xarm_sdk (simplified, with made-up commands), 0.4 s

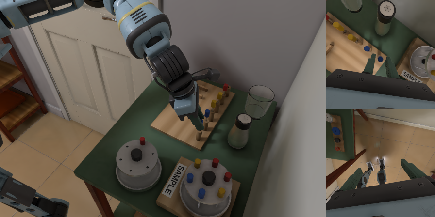R 359 -166 764, 0 0 -100, 0 -100 0, 110. L 616 236 947, 42 -1 -91, -2 -100 0, 29. Base. Camera 564 -221 1474, -8 68 -73, 99 10 -1
right.set_servo_cartesian([358.7, -165.7, 763.9, -180.0, 0.1, 0.0])
right.set_gripper_position(850)
left.set_servo_cartesian([615.6, 236.1, 946.8, 180.0, -24.7, -1.4])
left.set_gripper_position(222)
base.move(0.0, 0.0, 0.0)

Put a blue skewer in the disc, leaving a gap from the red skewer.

right.set_servo_cartesian([359.4, -165.7, 765.1, -180.0, 0.0, 0.0])
left.set_servo_cartesian([615.8, 236.4, 943.5, 179.9, -24.9, -1.3])
base.move(0.0, -0.1, 0.0)
